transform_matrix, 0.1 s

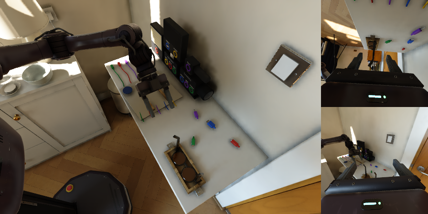R 443 -315 340, 66 74 -11, 75 -65 13, 110. L 560 63 132, 5 -76 -64, 100 8 -1, 70. Base. Camera 422 -266 662, 21 53 -82, 92 -40 -2
right matrix: -0.025 0.752 0.658 0.443 0.166 -0.646 0.745 -0.315 0.986 0.128 -0.109 0.340; gripper: 0.110
left matrix: -0.062 0.997 0.055 0.560 0.640 0.082 -0.764 0.063 -0.766 -0.012 -0.643 0.132; gripper: 0.070
base: 0.000 0.000 0.000

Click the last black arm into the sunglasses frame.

done
